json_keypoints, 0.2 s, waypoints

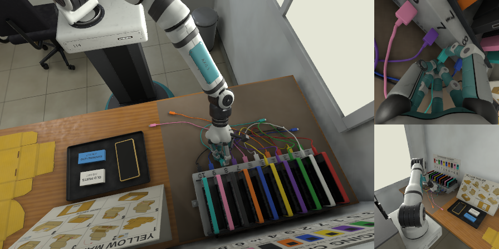R 644 410 840, 63 -9 -77, -16 -99 -2, 0, tips 0 -9 148, 41 -15 146, 6 0 149, -1 9 151, -6 -1 150. Base. Camera 798 265 1599, -38 6 -92, 19 98 -2
{"arm": {"points": [568.5, 420.9, 933.3, 645.4, 420.1, 840.6, 642.2, 400.4, 840.3], "thumb": [0.0, -8.8, 147.5], "index": [40.8, -14.8, 146.2], "middle": [6.2, 0.2, 149.1], "ring": [-0.9, 8.6, 150.7], "little": [-6.1, -0.7, 150.1]}, "base": [0.0, 0.0, 0.000]}

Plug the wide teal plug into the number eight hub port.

{"arm": {"points": [572.1, 418.8, 930.5, 648.8, 418.3, 837.5, 645.2, 396.9, 837.3], "thumb": [0.0, 2.6, 141.0], "index": [30.9, -10.4, 143.5], "middle": [-7.4, -9.5, 140.2], "ring": [6.8, -10.0, 140.5], "little": [11.5, 3.7, 140.9]}, "base": [-0.1, -0.1, 0.000]}
